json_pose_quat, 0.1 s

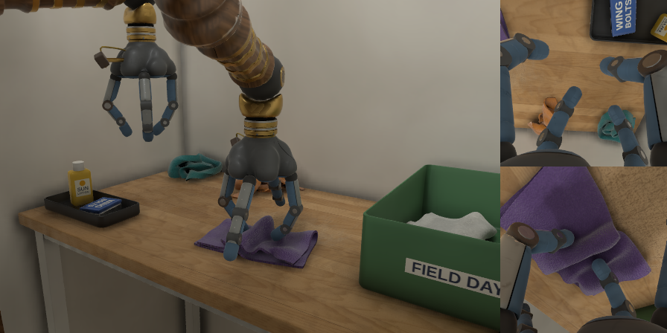R 458 -115 31, 0 0 -100, 20 -98 0, 43, tips 0 -31 179, 139 0 163, 0 31 179, -145 0 158. L 478 180 197, 0 -1 -100, -71 70 0, 40, tips 0 42 179, 70 0 179, 0 -17 179, -69 0 179. Base. Camera -181 -481 339, 83 50 -25, 52 -86 0
{"right": {"position": [0.458, -0.115, 0.031], "rotation": [0.001, -0.995, -0.099, 0.001], "gripper": 0.043, "thumb": [0.000, -0.031, 0.179], "index": [0.139, 0.000, 0.163], "middle": [0.000, 0.031, 0.179], "ring": [-0.145, 0.000, 0.158]}, "left": {"position": [0.478, 0.180, 0.197], "rotation": [0.002, 0.385, -0.923, 0.003], "gripper": 0.040, "thumb": [0.000, 0.042, 0.179], "index": [0.070, 0.000, 0.179], "middle": [0.000, -0.017, 0.179], "ring": [-0.069, 0.000, 0.179]}, "base": [0.000, 0.000, 0.000]}

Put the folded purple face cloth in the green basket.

{"right": {"thumb": [0.000, -0.032, 0.179], "index": [0.142, 0.000, 0.160], "middle": [0.000, 0.032, 0.179], "ring": [-0.146, 0.000, 0.157]}}
